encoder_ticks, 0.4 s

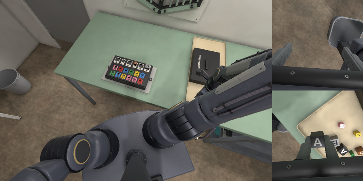R joints 74 7 15 134 -30 24 -62, 178 -424 100, 0 0 -100, 48 -88 0, 27. L joints -7 -30 -33 106 -34 91 -20, 170 460 357, 0 0 -100, 10 -99 0, 110. Torso joints 574. Base. Head -15 66. Camera 27 -15 745, 39 -10 -91, -26 -97 0
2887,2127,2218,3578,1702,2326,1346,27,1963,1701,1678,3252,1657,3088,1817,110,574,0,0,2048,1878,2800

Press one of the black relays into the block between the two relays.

2714,2147,2258,3563,1634,2397,1737,1,1963,1701,1678,3252,1657,3088,1816,110,574,0,0,2048,1879,2800
